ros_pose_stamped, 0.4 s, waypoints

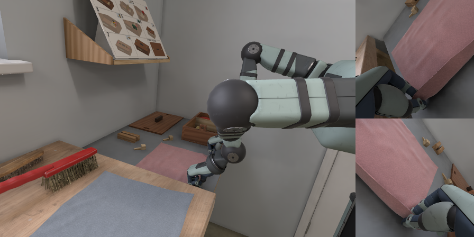R 437 -138 817, 0 -1 -100, 100 0 0, 0, tips 13 35 106, 15 44 106, 5 37 53, -8 36 47. L 435 115 818, 0 -1 -100, -100 0 0, 0, tips 11 -35 105, 14 -43 105, 5 -38 53, -8 -36 47. Base. Camera 308 689 1259, 34 -88 -32, -92 -39 10
right_pose: {position: {x: 0.4369, y: -0.1384, z: 0.8170}, orientation: {x: 0.707, y: 0.707, z: -0.004, w: 0.001}}
right_gripper: {position: 0.0000}
right_thumb: {thumb_x: 0.0130, thumb_y: 0.0352, thumb_z: 0.1057}
right_index: {index_x: 0.0145, index_y: 0.0445, index_z: 0.1059}
right_middle: {middle_x: 0.0055, middle_y: 0.0373, middle_z: 0.0530}
right_ring: {ring_x: -0.0083, ring_y: 0.0362, ring_z: 0.0467}
left_pose: {position: {x: 0.4353, y: 0.1151, z: 0.8184}, orientation: {x: 0.706, y: -0.708, z: 0.003, w: 0.003}}
left_gripper: {position: 0.0000}
left_thumb: {thumb_x: 0.0114, thumb_y: -0.0352, thumb_z: 0.1047}
left_index: {index_x: 0.0140, index_y: -0.0433, index_z: 0.1055}
left_middle: {middle_x: 0.0050, middle_y: -0.0376, middle_z: 0.0527}
left_ring: {ring_x: -0.0084, ring_y: -0.0362, ring_z: 0.0466}
base: {forward: 0.0000, left: 0.0000, turn_left: 0.000}

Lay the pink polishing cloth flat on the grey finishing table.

right_pose: {position: {x: 0.4194, y: -0.1380, z: 0.8187}, orientation: {x: 0.707, y: 0.707, z: -0.004, w: 0.001}}
right_gripper: {position: 0.0156}
right_thumb: {thumb_x: 0.0125, thumb_y: 0.0196, thumb_z: 0.1038}
right_index: {index_x: 0.0122, index_y: 0.0598, index_z: 0.1049}
right_middle: {middle_x: 0.0055, middle_y: 0.0371, middle_z: 0.0598}
right_ring: {ring_x: -0.0083, ring_y: 0.0340, ring_z: 0.0549}
left_pose: {position: {x: 0.4191, y: 0.1153, z: 0.8189}, orientation: {x: 0.706, y: -0.708, z: 0.002, w: 0.002}}
left_gripper: {position: 0.0148}
left_thumb: {thumb_x: 0.0133, thumb_y: -0.0193, thumb_z: 0.1041}
left_index: {index_x: 0.0128, index_y: -0.0593, index_z: 0.1050}
left_middle: {middle_x: 0.0050, middle_y: -0.0366, middle_z: 0.0588}
left_ring: {ring_x: -0.0084, ring_y: -0.0340, ring_z: 0.0548}
base: {forward: -0.0001, left: 0.0001, turn_left: 0.000}
